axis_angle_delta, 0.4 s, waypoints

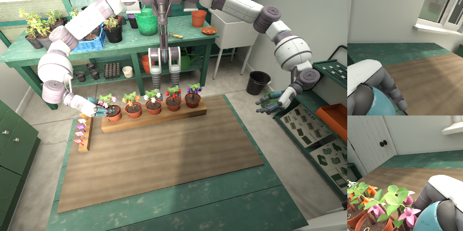R 653 -309 129, -40 65 -64, 86 50 -3, 0, tips 21 43 153, 25 68 155, 9 56 78. L 689 486 110, -26 -71 -65, -94 34 0, 21, tips 21 -29 154, 22 -87 155, 9 -54 93. Base. Camera 1236 -17 733, -64 4 -76, 8 100 -1

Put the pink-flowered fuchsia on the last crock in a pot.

right position: 0.0 0.0 -0.7; rotation: -0.44 -0.90 -0.07 0.1; thumb: 0.0 -0.1 0.0; index: 0.0 0.1 0.0; middle: 0.0 0.0 0.0
left position: 0.0 0.0 0.0; gripper: 2.1; thumb: 0.0 0.0 0.0; index: 0.0 0.0 0.0; middle: 0.0 0.0 0.0
base: 0.0 0.0 0.0
